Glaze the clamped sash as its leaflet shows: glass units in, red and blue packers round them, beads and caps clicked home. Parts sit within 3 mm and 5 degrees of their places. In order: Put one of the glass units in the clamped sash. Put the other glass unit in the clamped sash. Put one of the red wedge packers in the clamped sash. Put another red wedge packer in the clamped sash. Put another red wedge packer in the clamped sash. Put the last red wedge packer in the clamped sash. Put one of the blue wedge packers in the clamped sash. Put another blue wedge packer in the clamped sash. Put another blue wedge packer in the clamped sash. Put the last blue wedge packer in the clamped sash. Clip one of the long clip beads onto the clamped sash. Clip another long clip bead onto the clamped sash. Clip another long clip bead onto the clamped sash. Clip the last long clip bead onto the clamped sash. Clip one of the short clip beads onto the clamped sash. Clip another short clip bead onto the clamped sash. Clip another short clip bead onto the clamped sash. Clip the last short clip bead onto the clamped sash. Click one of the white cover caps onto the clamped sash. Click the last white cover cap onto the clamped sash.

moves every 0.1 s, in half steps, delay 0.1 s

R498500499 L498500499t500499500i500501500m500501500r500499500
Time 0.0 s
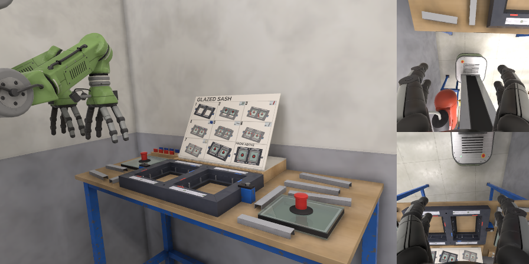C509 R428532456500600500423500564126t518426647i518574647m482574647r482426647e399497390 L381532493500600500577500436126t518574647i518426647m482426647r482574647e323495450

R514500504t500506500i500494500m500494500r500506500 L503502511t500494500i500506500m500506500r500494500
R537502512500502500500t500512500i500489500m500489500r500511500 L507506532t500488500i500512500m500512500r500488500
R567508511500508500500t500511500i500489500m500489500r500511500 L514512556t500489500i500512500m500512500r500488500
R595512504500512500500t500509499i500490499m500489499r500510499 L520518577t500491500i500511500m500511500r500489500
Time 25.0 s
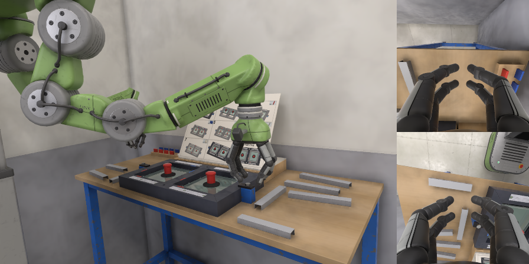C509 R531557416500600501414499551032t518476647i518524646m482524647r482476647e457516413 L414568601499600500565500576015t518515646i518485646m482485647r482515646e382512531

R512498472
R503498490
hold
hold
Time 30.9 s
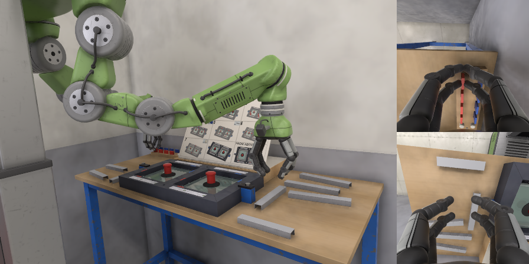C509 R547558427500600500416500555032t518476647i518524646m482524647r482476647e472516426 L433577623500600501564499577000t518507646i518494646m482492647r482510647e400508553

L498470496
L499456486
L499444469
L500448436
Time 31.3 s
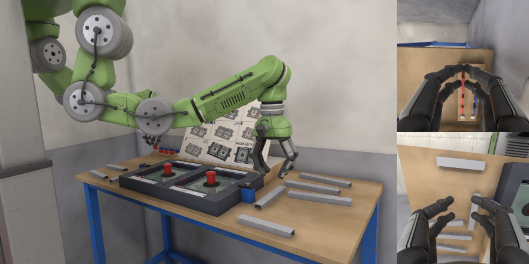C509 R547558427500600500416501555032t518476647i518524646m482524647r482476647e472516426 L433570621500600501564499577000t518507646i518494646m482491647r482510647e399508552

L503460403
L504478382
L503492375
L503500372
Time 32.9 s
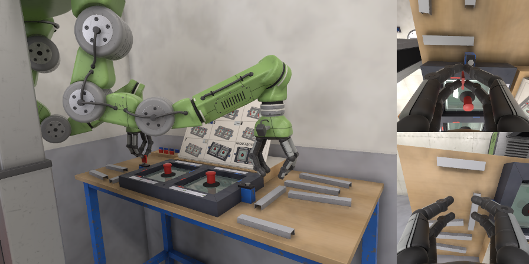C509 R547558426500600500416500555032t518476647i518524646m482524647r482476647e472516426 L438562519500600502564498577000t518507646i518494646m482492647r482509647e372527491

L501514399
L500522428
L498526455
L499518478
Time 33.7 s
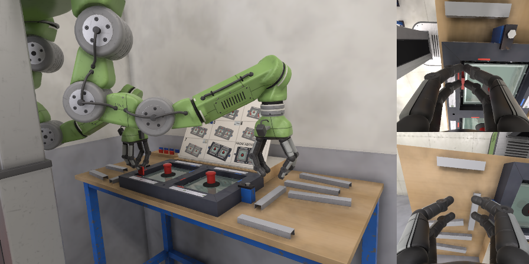C509 R547558427500600500416500555032t518476647i518524646m482524647r482476647e472516426 L439567499500600501564499577000t518507646i518494646m482492647r482510647e368532490

L497502501
L500508500498500499500
L502514501
L502516501498502499500
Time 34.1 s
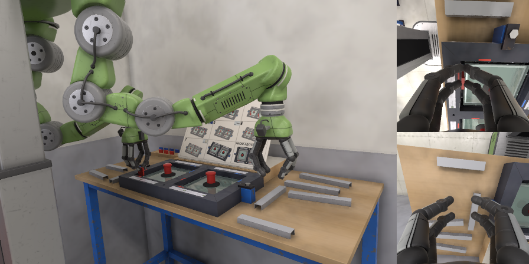C509 R547558426500600500416500555032t518476647i518524646m482524647r482476647e472516426 L439569499500600500564500577000t518507646i518494646m482492647r482510647e368533490

L498516499e496506500
L498514499e494500499
L496510500e496500500
L496508500e496502500
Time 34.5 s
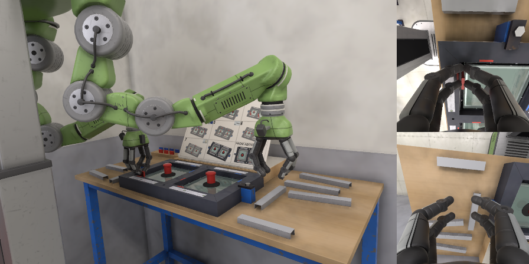C509 R547558426500600500416500555032t518476647i518524646m482524647r482476647e472516426 L440572499500600499565500576000t518507646i518494646m482492647r482510647e367535490

L498506499e497500501
L498504499t500500499i500501499m500504498r500496498e498498499
Lt500504500i500496500m500499499r500501499
L497500501t500506501i500492501m500494500r500504500
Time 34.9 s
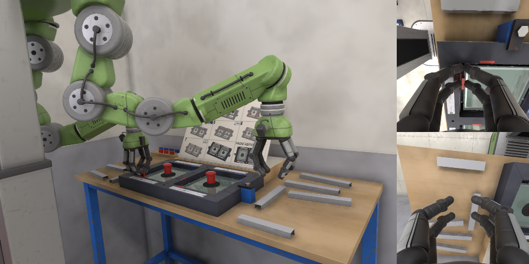C509 R547558426500600500416500555032t518476647i518524646m482524647r482476647e472516426 L440573499500600499565500576000t518508646i518494646m482492647r482510647e367535490

Lt500506501i500492501r500504500
Lm500493501r500504500
Li500495501r500502500
Lm500496500
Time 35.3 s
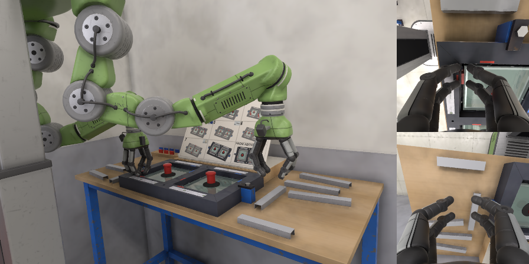C509 R547558426500600500416500555032t518476647i518524646m482524647r482476647e472516426 L440573499500600499565500576011t518514647i518487646m482486647r482514647e367535490

hold
Li500497501
Lm500501500
Li500496501
Lm500502500
hold
L498492499
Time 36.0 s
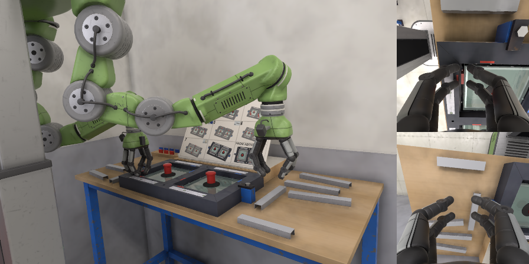C509 R547558426500600500416500555032t518476647i518524646m482524647r482476647e472516426 L440573499500600499565500576013t518515647i518486646m482485646r482515647e367535490

L499484502t500501500i500496501m500499500r500501500
L499472522i500499500m500499500
L497468549i500501500
L499474582i500502499
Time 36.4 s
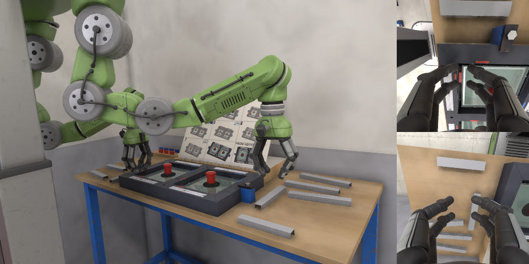C509 R547558426500600500416500555032t518476647i518524646m482524647r482476647e472516426 L440569502501600499565500576017t518515647i518483647m482485646r482515647e367533490

L500486608
L503494622
L503498627
L502498628
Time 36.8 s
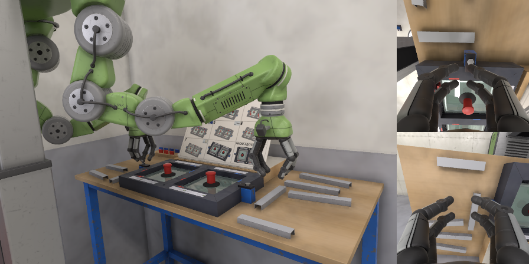C509 R547558426500600500416500555032t518476647i518524646m482524647r482476647e472516426 L440567525500600498565501576015t518516647i518485646m482484647r482516647e374529492

L500498627
L500498627
L500498627
L502498628
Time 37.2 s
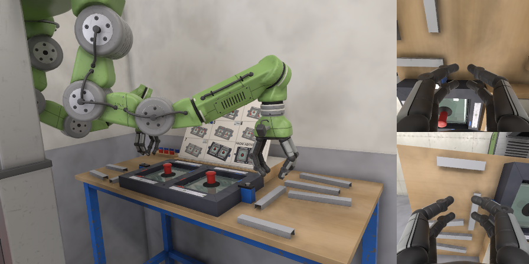C509 R547558426500600500416500555032t518476647i518524646m482524647r482476647e472516426 L440567553500600498565501576015t518516647i518485646m482484647r482516647e384526502

L502498628
L502496628
L501496626
L501498626
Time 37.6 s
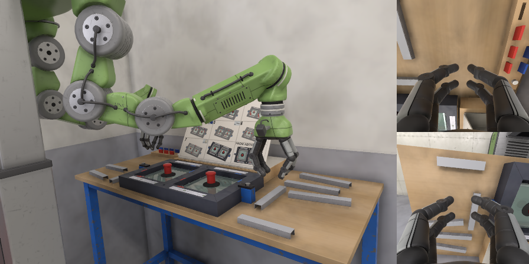C509 R547558427500600500416500555032t518476647i518524646m482524647r482476647e472516426 L441567580500600498565502576015t518516647i518485646m482484647r482516647e393522520

L503498627
L503502619
Re502502501 L502508608e525440581
L502516580
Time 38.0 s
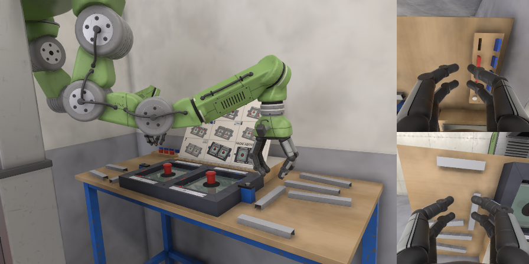C509 R547558427500600500416501555032t518476647i518524646m482524647r482476647e472516426 L441568606500600498565502576015t518516647i518485646m482484647r482516647e400513540

L501522549
L500518523
hold
hold
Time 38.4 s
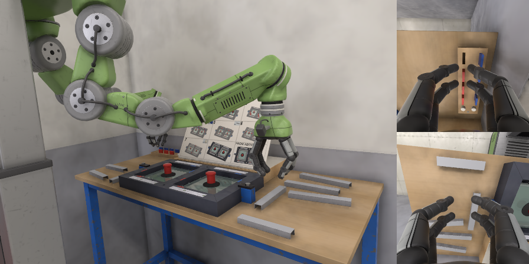C509 R547558427501600500416501555032t518476647i518524646m482524647r482476647e472516426 L441571616500600498565501576015t518516647i518485646m482484647r482516647e403506549

hold
hold
hold
L500500500
hold
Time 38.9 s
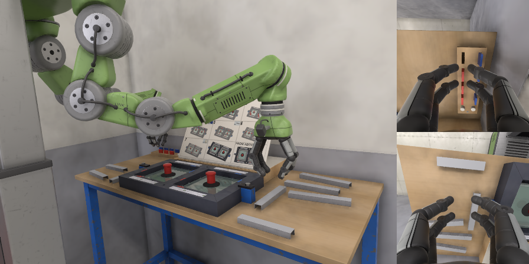C509 R547558427500600500416500555032t518476647i518524646m482524647r482476647e472516426 L441571616500600499565500576015t518516647i518485646m482484647r482516647e403506549

hold
hold
L497516498
L497532498502498501500
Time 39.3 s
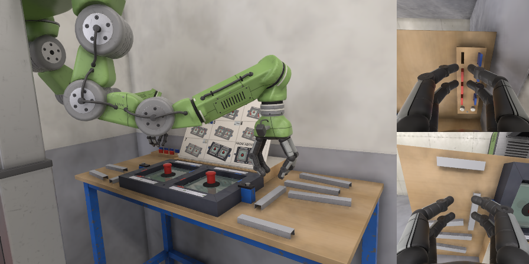C509 R547558427500600500416500555032t518476647i518524646m482524647r482476647e472516426 L441572616501600499565500576015t518516647i518485646m482484647r482516647e403506549

L496532500
L498522499
L498512499
hold
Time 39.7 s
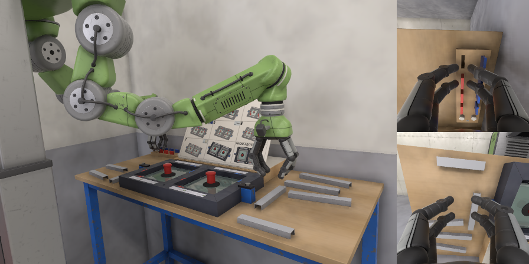C509 R547558427500600500416500555032t518476647i518524646m482524647r482476647e472516426 L441578616500600500564500577015t518516647i518485646m482484647r482516647e403508549

hold
Lt500496500i500502500m500503500r500497500
Lt500494500i500504500m500505500r500495500
Lt500494500i500504500r500495500
Lt500494500i500504500m500505500r500494500
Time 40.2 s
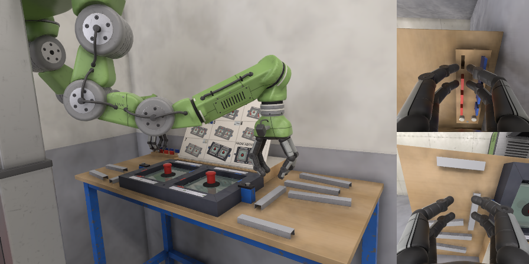C509 R547558427500600500416500555032t518476647i518524646m482524647r482476647e472516426 L441578616500600500564500577010t518512647i518486646m482486647r482514647e403508549

Lt500494500i500504500m500505500r500494500
Li500504500m500505500r500494500
Li500504500m500500499r500499499
Li500505500m500500499
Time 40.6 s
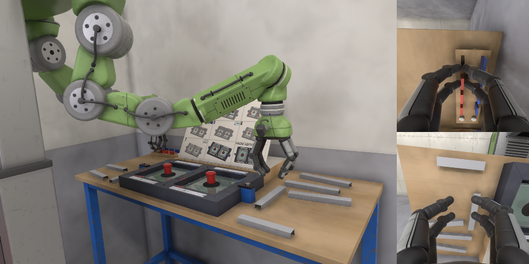C509 R547558427500600500416500555032t518476647i518524646m482524647r482476647e472516426 L441578616500600500564500577000t518505647i518490647m482490647r482509648e403508549

Lt500498499i500502499m500504498r500495498
Lt500494497i500506497m500510497r500490497
Lt500495498i500504498m500508498r500491498
Li500504498r500492497
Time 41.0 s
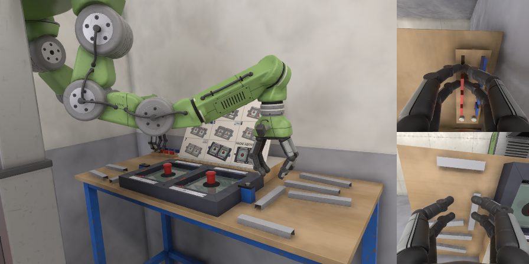C509 R547558427500600500416500555032t518476647i518524646m482524647r482476647e472516426 L441578616500600500564500577000t518505647i518492647m482490647r482508647e403508549

hold
L497498498
Li500505498m500508497
L497498498
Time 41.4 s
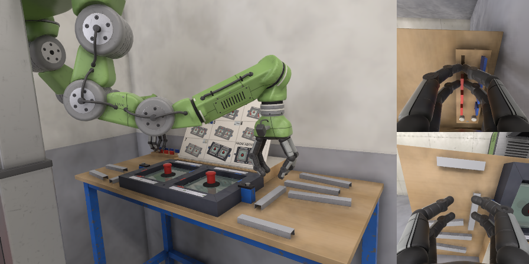C509 R547558427500600500416500555032t518476647i518524646m482524647r482476647e472516426 L441578616500600500564500577000t518504647i518491646m482490647r482508647e403508549

Li500504498
hold
Lt500497498
L497494498
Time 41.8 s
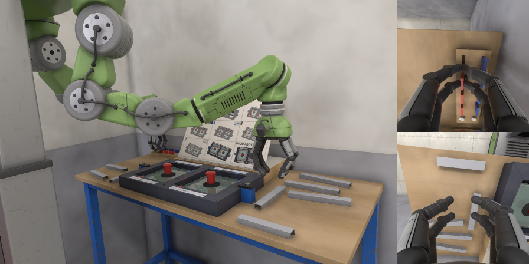C509 R547558427500600500416500555032t518476647i518524646m482524647r482476647e472516426 L441578616500600500564500577000t518504647i518491646m482490647r482508647e403508549

L497488498
L498482499
L499476497
L500462493
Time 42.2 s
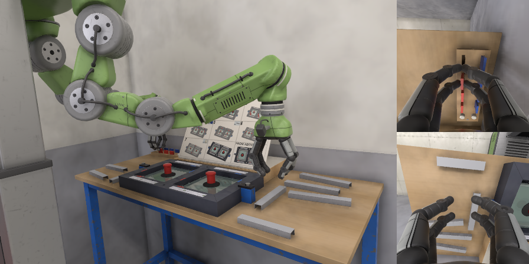C509 R547558427500600500416500555032t518476647i518524646m482524647r482476647e472516426 L441576616500600500564500577000t518504646i518491646m482490647r482508647e403508549

L500448488
L507444467500502500500t500498499
L520452433499506502500
L530468404499512502500
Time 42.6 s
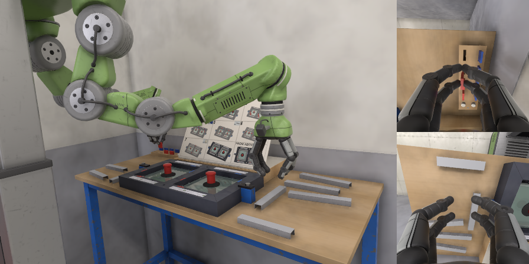C509 R547558427500600500416501555032t518476647i518524646m482524647r482476647e472516426 L442567613500600501565499576000t518504646i518491646m482490647r482508647e402507546

L535486388497518501500
L536498382497526501500
L537500380497534501500
L536502382497540501500
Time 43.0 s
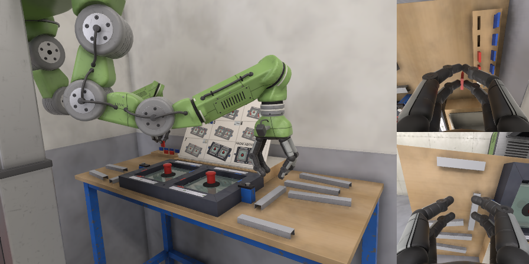C509 R547558426500600500416500555032t518476647i518524646m482524647r482476647e472516426 L449562591500600501574499567000t518504646i518491646m482490647r482508647e402513531

L536502382497546501500
L536500382497552501500i500503499
L537500380497556501500
L536502382499558502500
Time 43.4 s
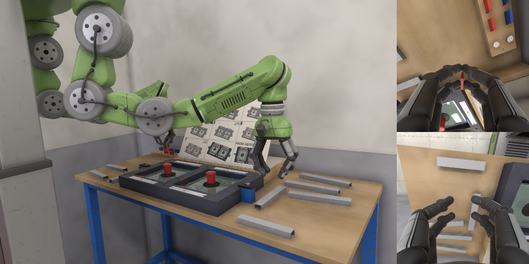C509 R547558427500600500416500555032t518476647i518524646m482524647r482476647e472516426 L458562566500600501592500539000t518504646i518491646m482490647r482508647e400517516

L536500382498558499500
L536500382498558499500
L536500382497558501500
L538500383497556501500
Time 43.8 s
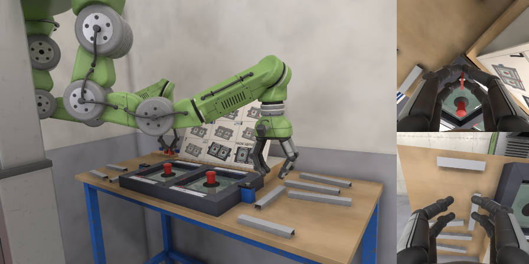C509 R547558426500600500416500555032t518476647i518524646m482524647r482476647e472516426 L466563541500600501600500498000t518504646i518491646m482490647r482508647e400517506

L537500385498554499500
L535500384498550499500
L535500384498544499500
L536498382498536499500
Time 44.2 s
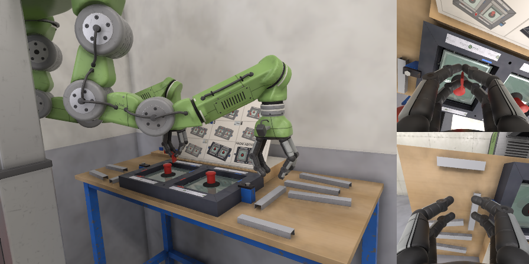C509 R547558426500600500416500555032t518476647i518524646m482524647r482476647e472516426 L475563516500600501591501459000t518504646i518491646m482490647r482508647e402517498

L535498384498528499500
L534502390498522499500
L529506401498516499500
L523514425498510499500
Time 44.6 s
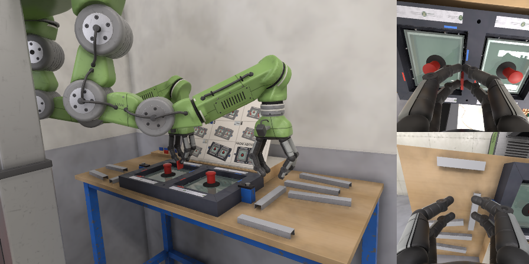C509 R547558426500600500416501555032t518476647i518524646m482524647r482476647e472516427 L483563492499600501579501439000t518504646i518491646m482490647r482508647e408516490

L513524454
L503524479
L500512493
hold
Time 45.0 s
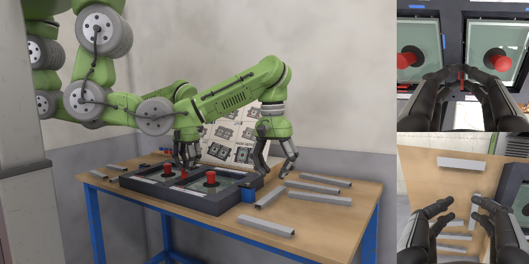C509 R547558426500600500416500555032t518476647i518524646m482524647r482476647e472516426 L487567480499600501577501436000t518504646i518491646m482490647r482508647e411517486

hold
hold
hold
L497500501
L496500502
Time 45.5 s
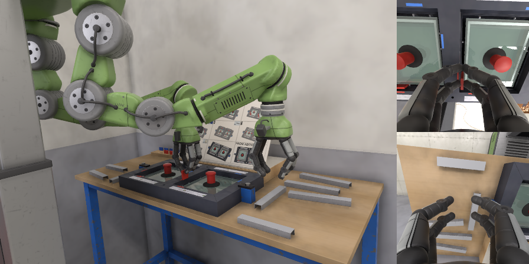C509 R547558426500600500416500555032t518476647i518524646m482524647r482476647e472516426 L487568480500600500577500436000t518504646i518491646m482490647r482508647e411517486

hold
L497498501
hold
hold
L498506499
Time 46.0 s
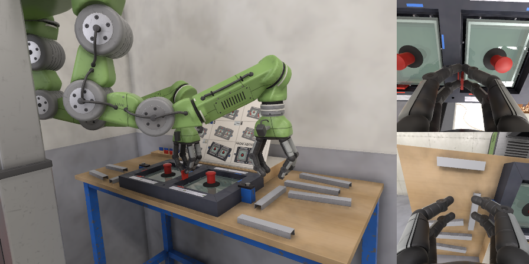C509 R547558426500600500416500555032t518476647i518524646m482524647r482476647e472516426 L487568480500600500577500436000t518504646i518491646m482490647r482508647e411517486

L499514497
L498516499
L498514499
L497512501
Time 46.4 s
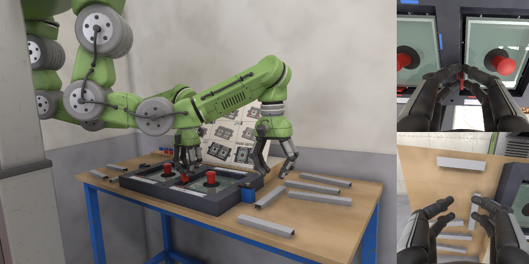C509 R547558426500600500416500555032t518476647i518524646m482524647r482476647e472516426 L487571480500600500577500436000t518504646i518491646m482490647r482508647e411519486

L497510501
L497508501
L498504499r500493497
L498502499t500501499i500501499m500505498r500496498
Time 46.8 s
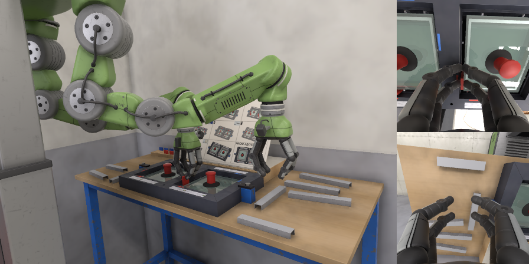C509 R547558426500600500416500555032t518476647i518524646m482524647r482476647e472516426 L487573480500600500577500436000t518504646i518491646m482490647r482508647e411520486

Lt500507500i500496500m500500499r500502499
Lt500510500i500493500m500496499r500506499
Li500494501m500495500r500506500
Lm500495500r500505500
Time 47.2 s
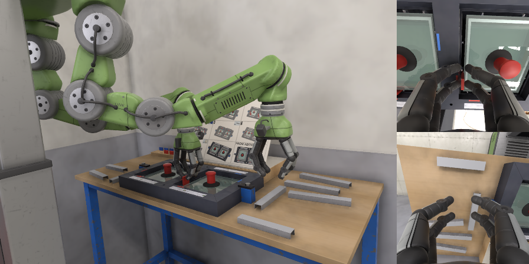C509 R547558426500600500416500555032t518476647i518524646m482524647r482476647e472516426 L487573480500600500577500436009t518512646i518487646m482489646r482511647e411520486

Lm500496500r500502500
Lm500497500
Lm500499500
Lm500501500
hold
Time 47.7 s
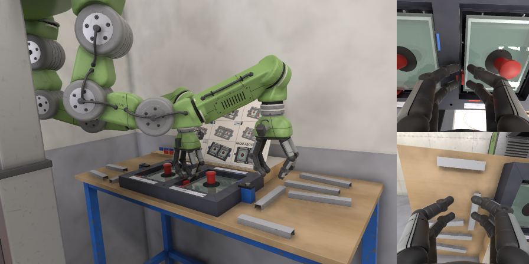C509 R547558426500600500416500555032t518476647i518524646m482524647r482476647e472516426 L487573480500600500577500436013t518515646i518486646m482485646r482514647e411520486

L497498501
L497490501
L496480502t500501500i500499500m500499500r500501500
L491460511
L485448530498498499500
